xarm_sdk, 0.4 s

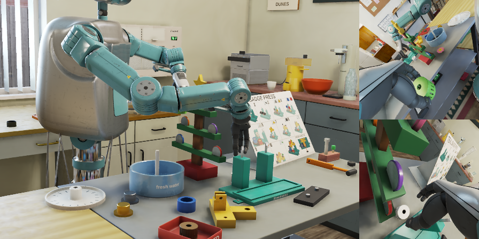R 587 -206 109, 1 -12 -99, 26 96 -11, 62, tips 15 8 125, 21 85 125, 4 85 126. L 340 136 193, 0 1 -100, -53 85 0, 50, tips 15 -14 124, 21 -78 125, 4 -78 125. Base. Camera 581 -1690 488, -13 97 -19, 99 14 3
right.set_servo_cartesian([587.5, -206.4, 109.3, -173.6, 2.1, 165.1])
right.set_gripper_position(550)
right.move_thumb(15.1, 8.3, 124.7)
right.move_index(21.2, 85.3, 125.5)
right.move_middle(4.2, 85.5, 125.6)
left.set_servo_cartesian([340.0, 136.2, 192.9, 179.7, 0.1, -148.0])
left.set_gripper_position(439)
left.move_thumb(14.9, -13.7, 124.5)
left.move_index(21.0, -78.4, 125.3)
left.move_middle(4.0, -78.2, 125.3)
base.move(0.0, 0.0, 0.0)

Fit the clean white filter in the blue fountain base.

right.set_servo_cartesian([587.4, -206.1, 60.3, -173.6, 2.3, 165.0])
right.set_gripper_position(554)
right.move_thumb(15.2, 8.2, 124.7)
right.move_index(21.1, 84.9, 125.4)
right.move_middle(4.2, 85.6, 125.7)
left.set_servo_cartesian([340.0, 136.1, 193.0, 179.7, 0.1, -148.0])
left.set_gripper_position(308)
left.move_thumb(16.0, -30.5, 122.3)
left.move_index(21.2, -67.8, 124.4)
left.move_middle(4.2, -72.7, 124.3)
base.move(-0.2, 0.0, 0.0)
